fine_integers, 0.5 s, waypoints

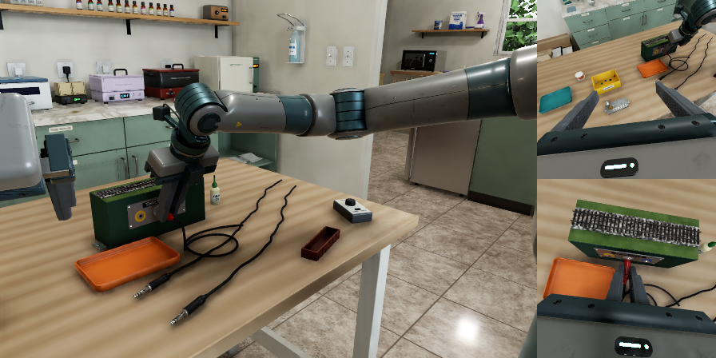R 750 28 63, 48 -8 -88, -18 -98 -1, 13. L 527 436 253, 72 -40 -56, -47 -88 3, 128. Camera 160 551 391, 52 -80 -31, -83 -55 2
75015,2794,6317,29914,-2815,7701,1261,52706,43633,25280,25024,-6079,13099,12800

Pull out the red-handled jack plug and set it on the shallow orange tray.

69944,3606,6293,29898,-2840,7514,35,52367,43593,25418,25021,-6095,13135,12800
